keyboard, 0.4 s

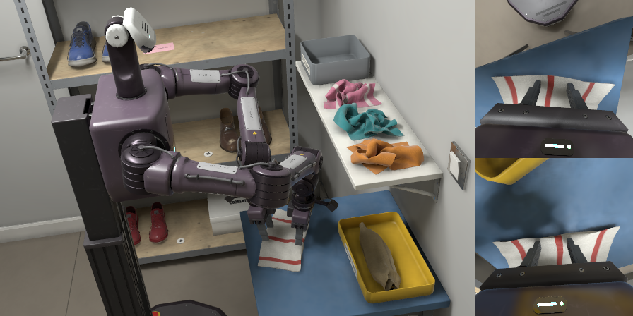R 88 1180 1266, -8 100 2, -28 0 -96, 52. L -14 1180 1294, 16 99 -5, 27 0 96, 52. Base. Camera 1207, -5 57 82, 100 9 0

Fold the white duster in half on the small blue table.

R> f6 L> f6
